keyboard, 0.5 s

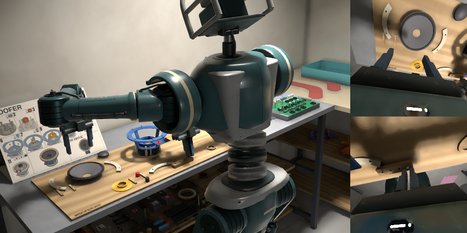R 18 733 1491, 13 98 -16, 78 0 63, 8. L -385 620 1364, 0 100 1, 78 -1 63, 77. Base. Camera 776, -2 36 93, 100 6 0

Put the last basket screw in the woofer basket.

R> a32 r69 w23 q14 j1 x8
